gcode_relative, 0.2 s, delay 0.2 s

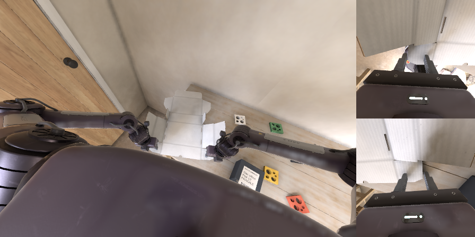R 334 -102 800, 0 10 -99, 21 -97 -10, 45. L 264 243 799, 4 -10 -99, 20 -97 10, 45. Base. Camera 119 24 1499, 48 17 -86, 34 -94 0

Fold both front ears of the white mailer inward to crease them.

T1 G91 G1 X-0.2 Y5.1 Z7.4 A3.6 B0.4 C0.1 S45.1
T2 G91 G1 X1.7 Y-4.6 Z8.2 A-3.4 B-1.0 C-0.5 S45.4
